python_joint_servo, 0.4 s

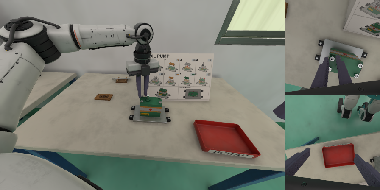R joints 145 47 -116 96 -52 103 -135, 400 -259 273, 0 1 -100, 0 100 1, 128. L joints 115 35 -106 87 -69 91 92, 502 190 134, 0 0 -100, 68 -73 0, 21. Torso joints 299. Base. Head 24 38. Camera 149 35 430, 72 32 -62, 40 -92 0
right.servo_j([2.538, 0.818, -2.031, 1.683, -0.910, 1.791, -2.353])
right.gripper.move(0.128)
left.servo_j([2.013, 0.613, -1.843, 1.513, -1.210, 1.586, 1.607])
left.gripper.move(0.021)
torso.move(0.299)
base.move(0.000, 0.000, 0.000)
head.move(0.414, 0.668)

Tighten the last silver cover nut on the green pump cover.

right.servo_j([2.539, 0.818, -2.030, 1.681, -0.910, 1.793, -2.354])
left.servo_j([2.056, 0.605, -1.940, 1.532, -1.171, 1.511, 2.374])
left.gripper.move(0.000)
head.move(0.412, 0.667)
